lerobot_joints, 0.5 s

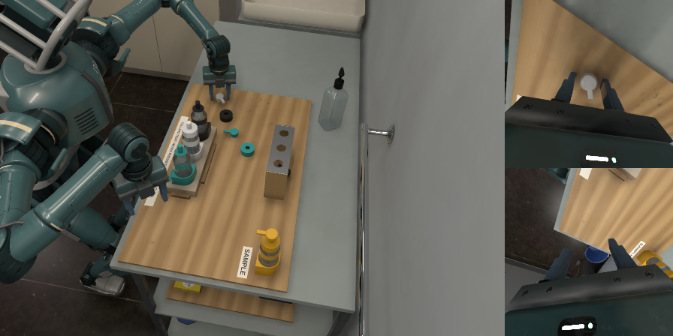R joints 110 63 -82 116 -70 108 -73, 369 -269 205, 1 1 -100, 77 64 1, 70. L joints 114 69 -122 115 -86 78 149, 397 329 28, -1 0 -100, 96 29 -1, 46. Torso joints 262. Base. Camera 681 -761 1004, -9 63 -78, 98 18 3
{"right_j1.pos": 109.6, "right_j2.pos": 63.2, "right_j3.pos": -82.1, "right_j4.pos": 116.3, "right_j5.pos": -70.3, "right_j6.pos": 107.8, "right_j7.pos": -72.8, "right_grip.pos": 64, "left_j1.pos": 113.5, "left_j2.pos": 69.3, "left_j3.pos": -121.8, "left_j4.pos": 114.7, "left_j5.pos": -86.4, "left_j6.pos": 78.3, "left_j7.pos": 149.4, "left_grip.pos": 42, "t1.pos": 262.0, "forward.pos": 0.0, "left.pos": 0.0, "turn_left.pos": 0.0}

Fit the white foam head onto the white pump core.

{"right_j1.pos": 109.6, "right_j2.pos": 63.2, "right_j3.pos": -82.1, "right_j4.pos": 116.3, "right_j5.pos": -70.3, "right_j6.pos": 107.8, "right_j7.pos": -72.8, "right_grip.pos": 64, "left_j1.pos": 113.0, "left_j2.pos": 69.4, "left_j3.pos": -121.9, "left_j4.pos": 114.8, "left_j5.pos": -87.0, "left_j6.pos": 77.7, "left_j7.pos": 149.6, "left_grip.pos": 0, "t1.pos": 262.0, "forward.pos": 0.1, "left.pos": -0.1, "turn_left.pos": 0.0}
